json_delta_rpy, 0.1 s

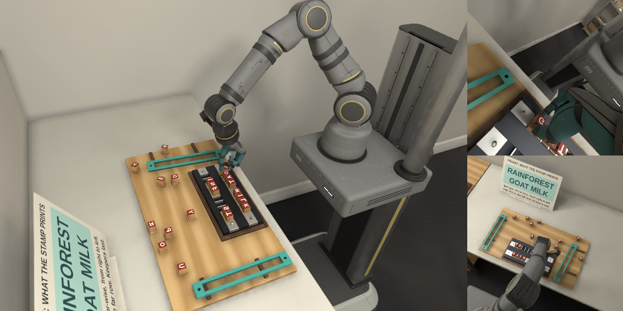R 404 -80 54, 36 0 -93, -93 -1 -36, 6, tips 13 26 104, 13 51 105, 6 37 57. Base. Camera 732 646 754, -34 -70 -63, -92 40 5

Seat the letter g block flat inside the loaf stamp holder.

{"arm": {"position": {"x": 1.0, "y": 0.3, "z": 4.0}, "grip": 0.00}}
